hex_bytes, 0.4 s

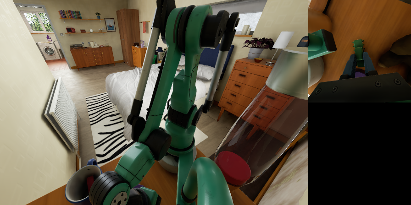R 10 348 40, 39 92 -8, -35 7 -93, 17. Camera 405, 0 56 83, 100 0 0

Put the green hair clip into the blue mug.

7CE7B13D28195F3725FFF
